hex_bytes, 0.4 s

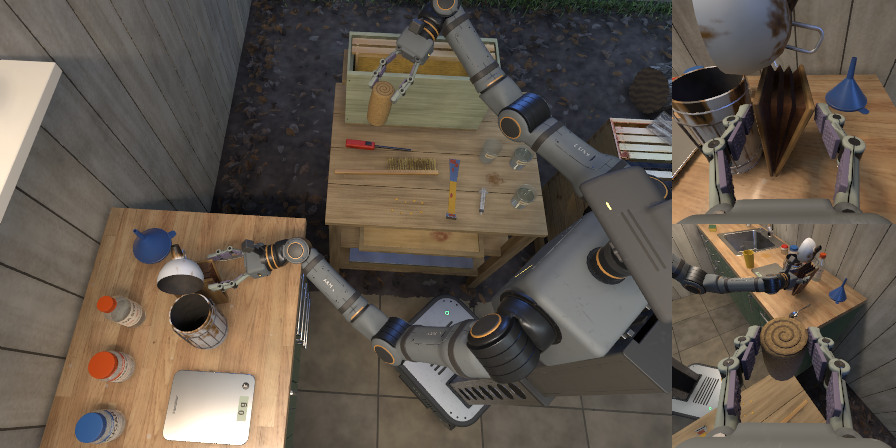R 123 803 697, -57 42 -70, -79 -5 62, 54. L -310 1050 310, -96 20 -19, -17 11 98, 72. Camera 1207, 0 92 39, 100 0 0

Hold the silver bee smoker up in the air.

8008008008008008008BA8028009B180080080052D
